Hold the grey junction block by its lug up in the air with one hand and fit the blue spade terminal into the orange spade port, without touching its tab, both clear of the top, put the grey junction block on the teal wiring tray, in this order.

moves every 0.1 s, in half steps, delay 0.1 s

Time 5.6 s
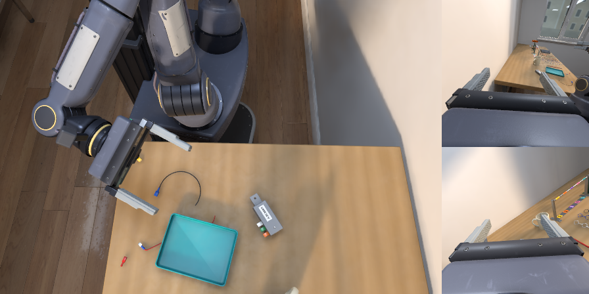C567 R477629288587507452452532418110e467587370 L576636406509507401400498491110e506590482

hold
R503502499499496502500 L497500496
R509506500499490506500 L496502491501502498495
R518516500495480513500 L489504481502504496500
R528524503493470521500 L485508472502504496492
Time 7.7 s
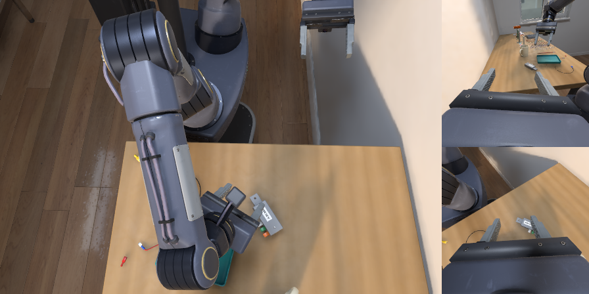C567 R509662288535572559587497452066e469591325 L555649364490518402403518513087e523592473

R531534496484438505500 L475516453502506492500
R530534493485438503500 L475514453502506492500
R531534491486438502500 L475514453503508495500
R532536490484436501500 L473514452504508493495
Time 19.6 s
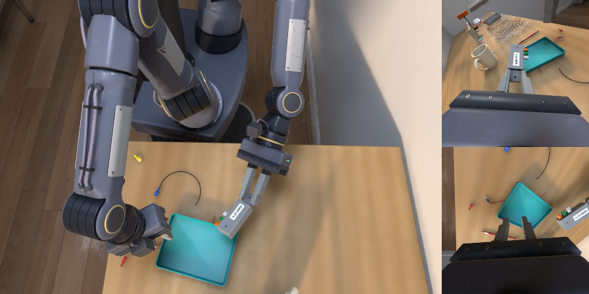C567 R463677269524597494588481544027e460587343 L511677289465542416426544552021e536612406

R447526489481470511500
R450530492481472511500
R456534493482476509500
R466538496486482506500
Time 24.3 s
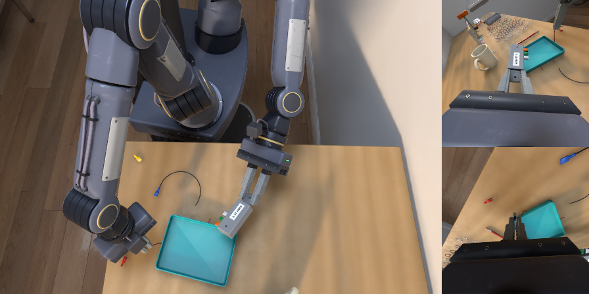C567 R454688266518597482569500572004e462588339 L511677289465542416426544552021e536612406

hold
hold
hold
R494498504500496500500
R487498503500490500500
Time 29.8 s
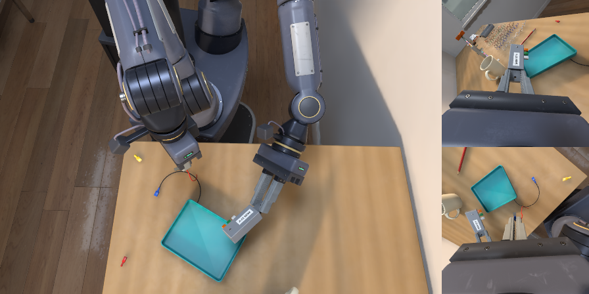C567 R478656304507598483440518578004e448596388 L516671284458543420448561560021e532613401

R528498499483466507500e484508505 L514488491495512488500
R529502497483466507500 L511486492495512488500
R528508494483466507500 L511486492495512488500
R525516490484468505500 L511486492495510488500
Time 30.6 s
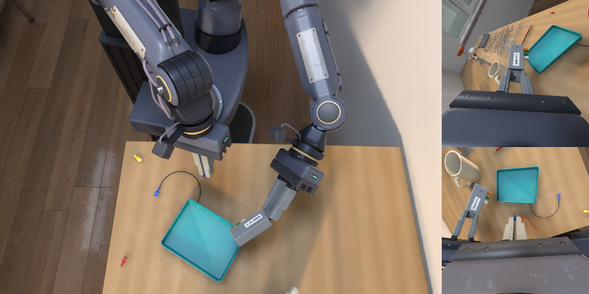C567 R489659300510592463410524536004e439599386 L521666279451545425469571563021e532618396

R523528485483466502500e487500482 L511486492495512488500
R525534482483466502500e490496477 L509486491495512488500
R524538479483466502500e491494470 L509488491494510490500
R523542478483468502500 L510490494496510491500
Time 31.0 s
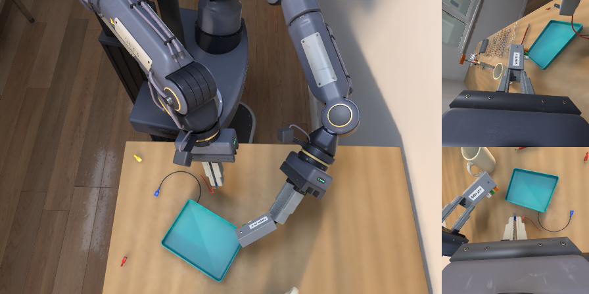C567 R495666296518588456404525510004e436599382 L524664277448547428481576563021e532622393

R523546478482466500500 L509490496497508492500
R523546478482466500500 L505492498498506495500
R523546478482466500500 L500494500
R521542477484470501500 L500496500498500499500
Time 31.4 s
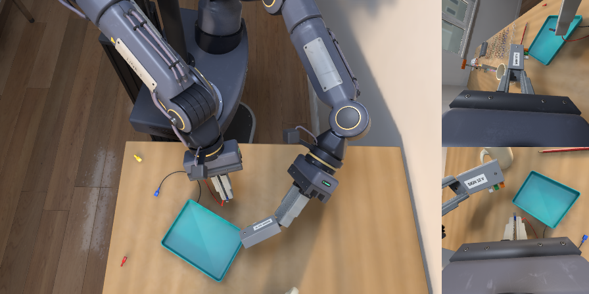C567 R500676291529582451404523483004e435597373 L526662276447548430489578562021e532625391

R519528476487476500500
R516514474491480500500
R513498471493488501500 L498496504
R511486470496494500500
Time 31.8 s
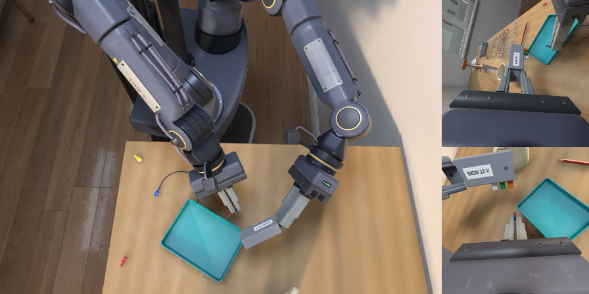C567 R504682285538578450409520463004e437594363 L526662276447548430490578562021e532626391

R507480472
R505478478
R504482484
R503488490
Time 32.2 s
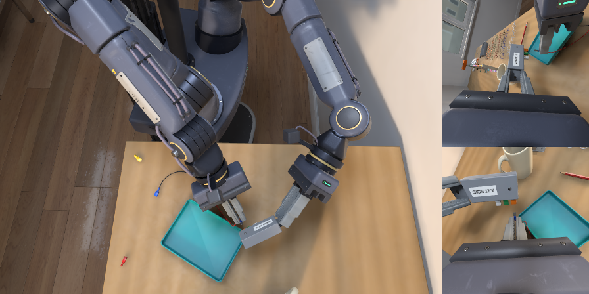C567 R507679279539577450410520460004e437594358 L526662276447548430490578562021e532625391

hold
hold
R499498502
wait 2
R497498501
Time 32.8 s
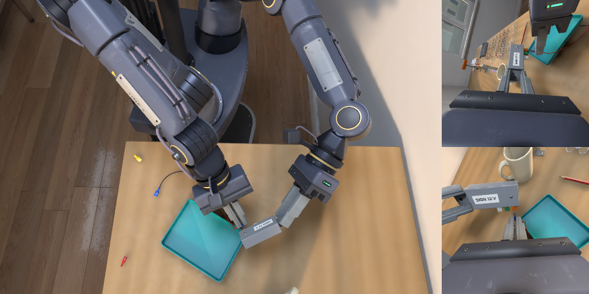C567 R507678277539577450410520460004e437593356 L526662276447548430490578562021e532625391

R497496501499500502500
R498494499
R498496499499502502500
hold
hold
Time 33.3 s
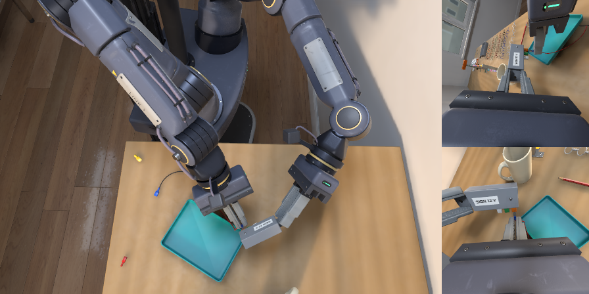C567 R507677277538577449410518461004e438593357 L526662276447548430490578562021e532625391

hold
hold
hold
R498498504
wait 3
R499496502
R499494502501500498500
R498494499
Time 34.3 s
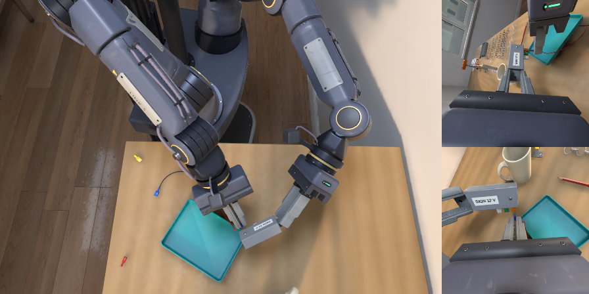C567 R507677277538577449410518461004e438593357 L526662276447548430490578562021e532625391

R498494499500498500500
R498494499
R501492498
R499492497499494497500
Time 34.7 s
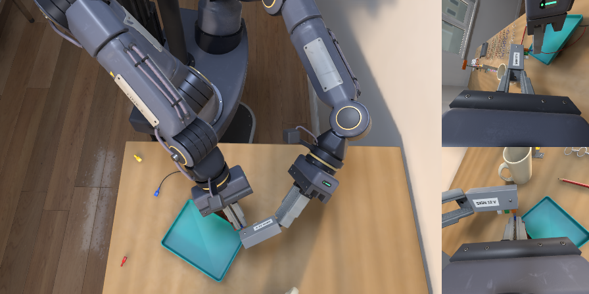C567 R507677276538578450410519460004e437594356 L526662276447548430489578561021e532625391

R499492497499488493500
R499492497499492497500
R499492497498502504500e505498498
R501492498495512511500e533482510
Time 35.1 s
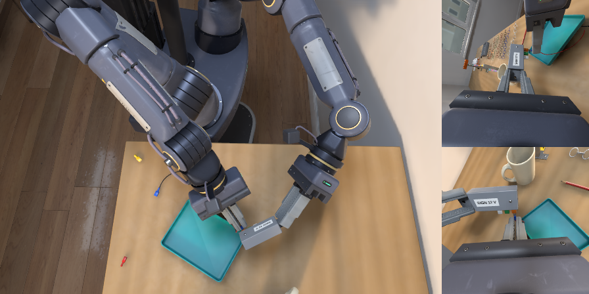C567 R507676276542577452413520456004e432596354 L526661275447547429488579561021e532625391

R499492497495518513500e549476514
R499492497496510507500
R500492496498498499500
R500490496498488490500
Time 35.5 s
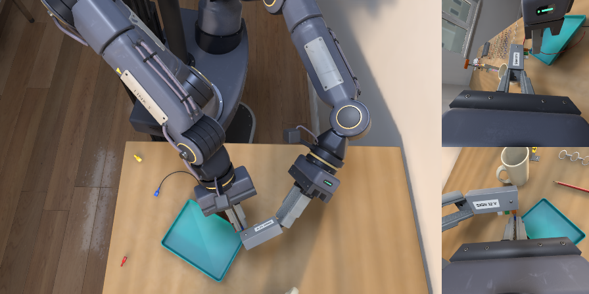C567 R507675275533579448408514462004e439593356 L526661275447546429488579560021e532625391

R500490496500484487500
R500490496498492495500e468518484
R500490496495506504500
R502490496495512511500
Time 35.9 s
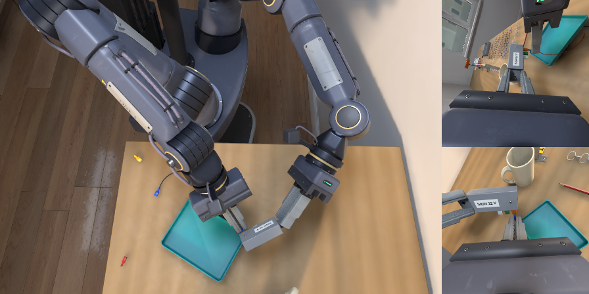C567 R507675275540578451412518456004e432597353 L526661275448546428487579560021e532625391

R502490496496512512500
R502486496504502506500
R504486497509490500500
R505486498506490496500
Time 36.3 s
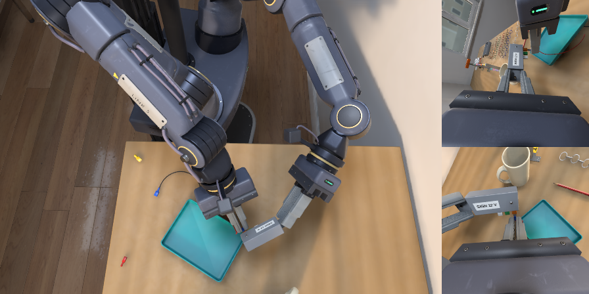C567 R507674274532581452409512460004e437594353 L527661275448545428487579559021e532625391

R505488498497496496500
R506490496484502492500
R505492494473504486500
R505492496477502488500
